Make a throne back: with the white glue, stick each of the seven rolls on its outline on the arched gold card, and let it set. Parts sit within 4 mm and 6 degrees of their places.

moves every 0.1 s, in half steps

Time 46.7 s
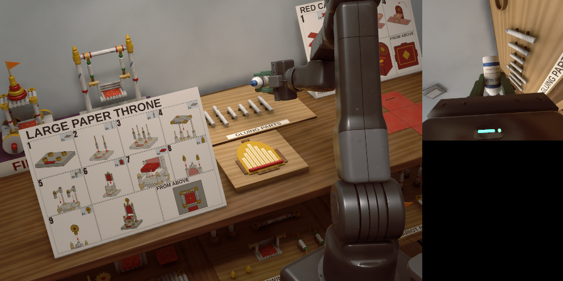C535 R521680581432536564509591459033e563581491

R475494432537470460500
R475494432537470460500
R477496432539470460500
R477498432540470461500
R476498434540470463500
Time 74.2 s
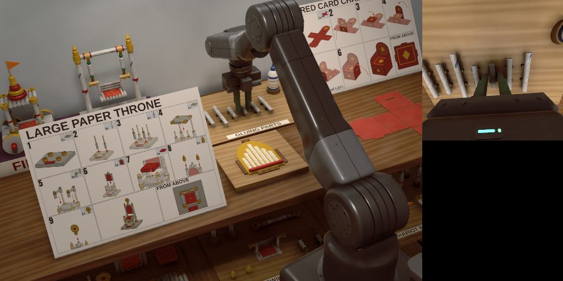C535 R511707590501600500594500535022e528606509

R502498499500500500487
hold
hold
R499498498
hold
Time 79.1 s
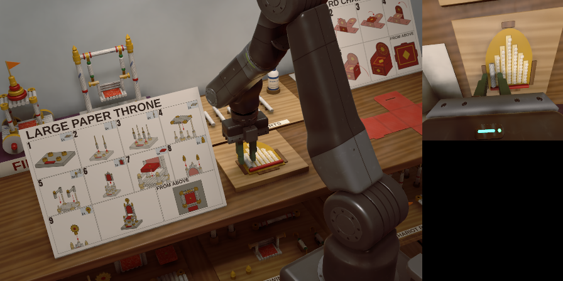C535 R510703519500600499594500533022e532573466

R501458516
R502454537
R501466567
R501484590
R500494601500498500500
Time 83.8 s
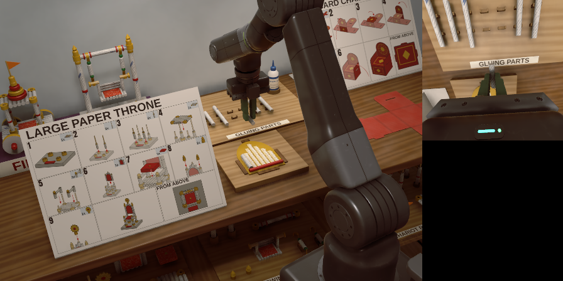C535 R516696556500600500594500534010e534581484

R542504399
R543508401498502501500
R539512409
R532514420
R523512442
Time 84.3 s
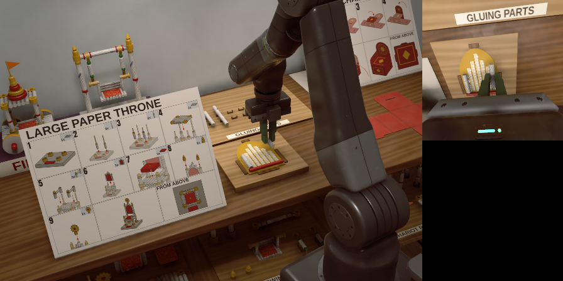C535 R526699531499600500594501533010e540572470

R515508463
R509504482
hold
hold
hold
R500500500
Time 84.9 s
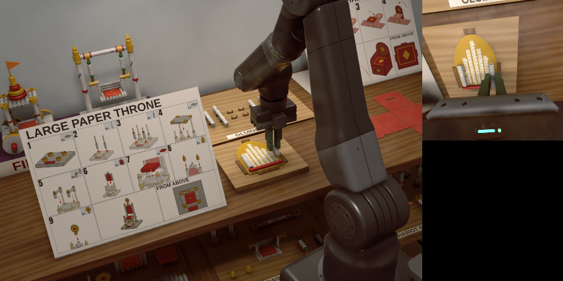C535 R528700526500600499594501533010e541571468

hold
R500500500
R500500500
hold
hold
R501508497
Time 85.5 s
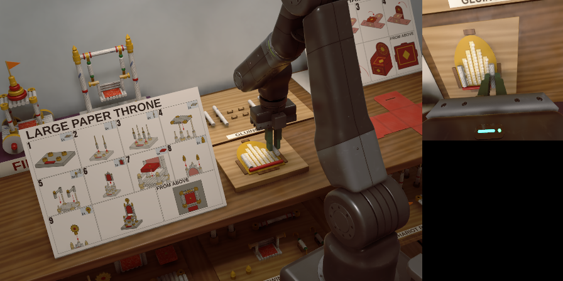C535 R528701526500600499594501533010e541571468

R501518496
R503522495
R503518497
R501510497502500499500
hold
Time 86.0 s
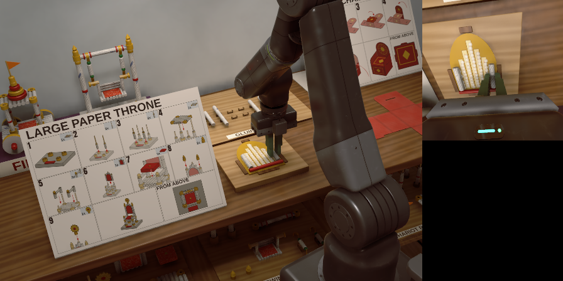C535 R529705526500600500594500533010e540573471

hold
R501502497500500500511
hold
hold
hold
hold
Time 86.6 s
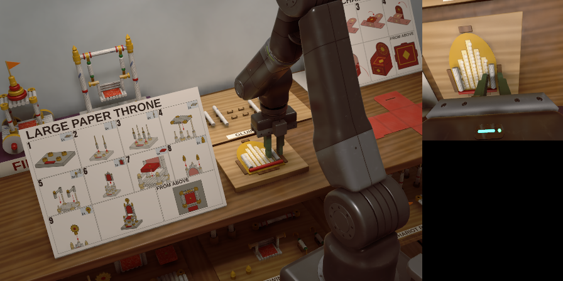C535 R529705526500600500594500534021e539573471

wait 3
R499498498
hold
hold
R502498499
hold
R499496498
R499484498
R499472504
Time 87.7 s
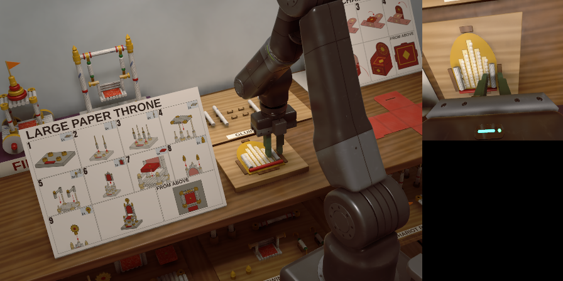C535 R529704526500600500594500534021e540572470

R497462524
R494462551
R490476577
R486490597
R484496604
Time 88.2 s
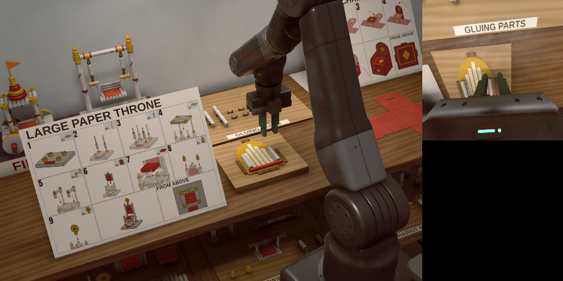C535 R526697542500600500594500533021e540575476

R484496604
R486496604
R486498604
R486498604
R484498602
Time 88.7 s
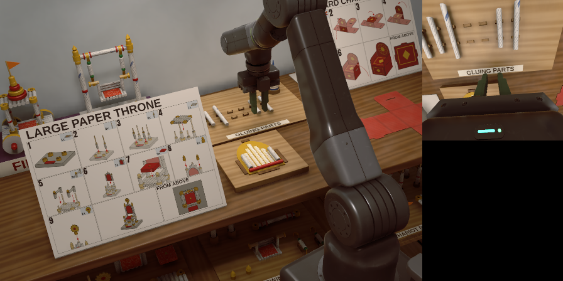C535 R522696571500600499594500533021e536588494

R484498602
R486500602
R488510590
R489518575
R492516553
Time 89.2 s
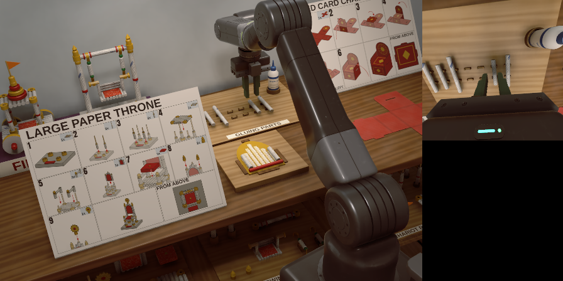C535 R518698597500600499594500533021e532607511

R496512531
R498506513
hold
R499498498
hold
hold
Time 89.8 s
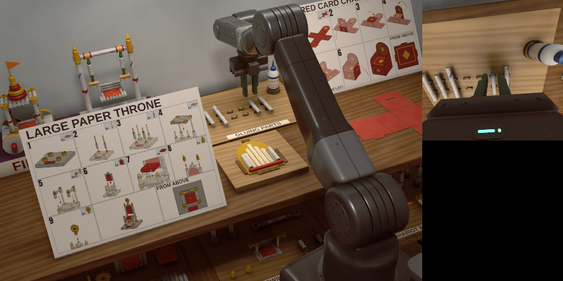C535 R518700601500600500594500533021e532611515

hold
R499512498
R499526498
R500532500
R500526500502498499500
R499516498
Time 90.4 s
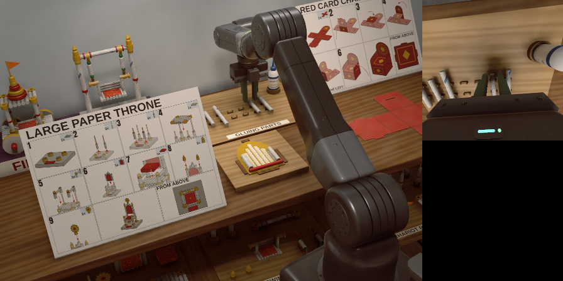C535 R517707602500600500594500534021e531614516

hold
hold
R501498497
hold
hold
R499498498500500500488
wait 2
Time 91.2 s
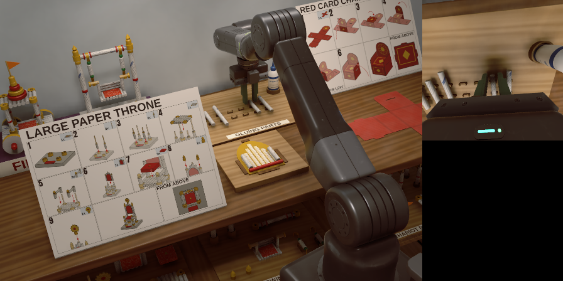C535 R517707601500600500594500534018e531614516

hold
R501498497500500500497
hold
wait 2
R499484498
R499470496
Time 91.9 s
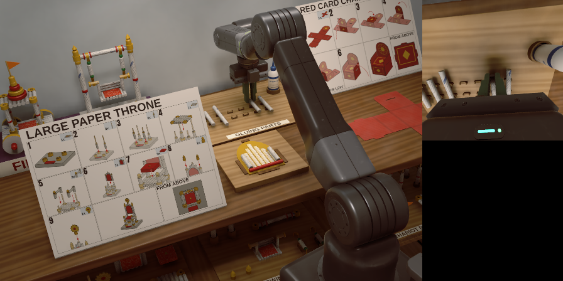C535 R517705601500600500594500534010e531614516

R499452484
R496446463
R492456433
R489478409
R487492399
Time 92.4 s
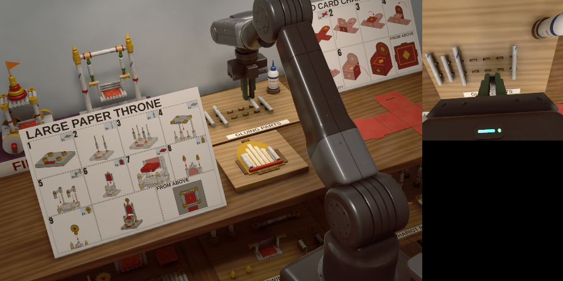C535 R516696585500600501594500534010e532599505

R489498396
R489500396
R489500396
R489500396
R489500396
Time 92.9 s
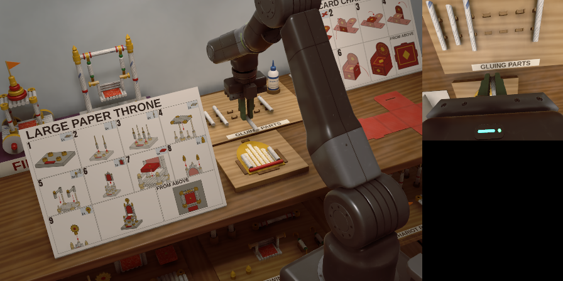C535 R512697557500600501594499534010e532584487

R489504398
R488508401498502501500
R490512408
R493514422
R495512447
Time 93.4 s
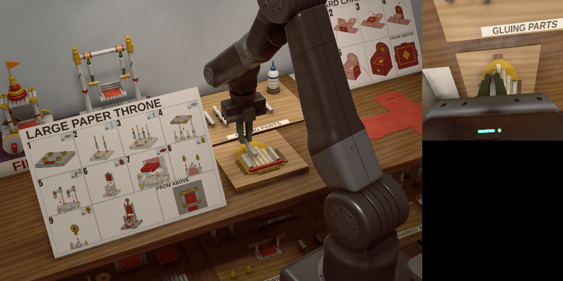C535 R510700534500600500594500534010e532576473

R497508467
R499504484
hold
hold
hold
R501508497
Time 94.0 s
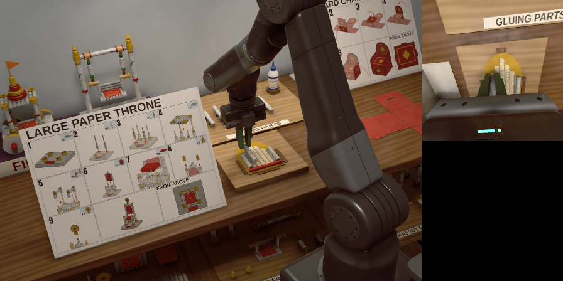C535 R509701531500600500594500534010e532575471

R501518496500498500500
R501522496
R501518496
R501510497
hold
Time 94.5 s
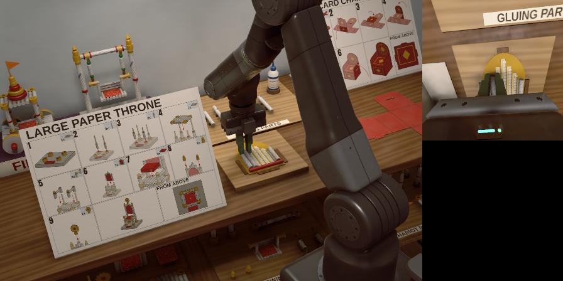C535 R509705530500600500594500534010e530576473

hold
R502500499500500500511
hold
hold
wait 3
R499486498
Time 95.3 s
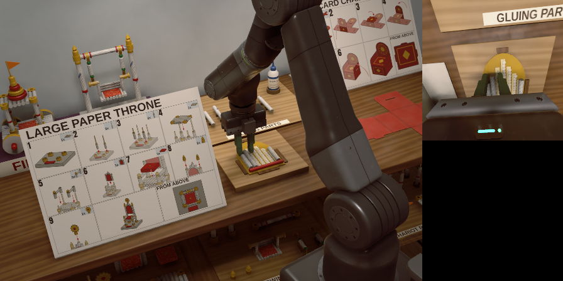C535 R509705530500600500594500534021e530577474

R499470503
R491460522
R479462545
R467474570
R460488587
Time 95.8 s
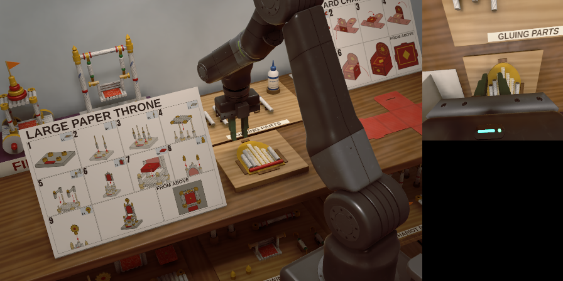C535 R505697540500600500594500534021e530577475

R456496595
R456496595
R456496595
R455496593
R455498593
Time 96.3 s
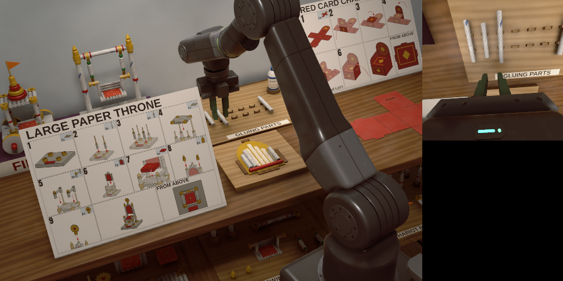C535 R492696566501600499594500534021e522591491

R457500592503500501500
R462508582
R468514570
R478516547
R486514528
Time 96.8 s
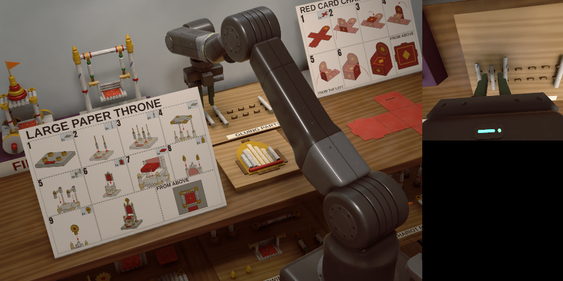C535 R483699587500600500594500534021e515609505

R494508513
hold
hold
hold
hold
R499512498
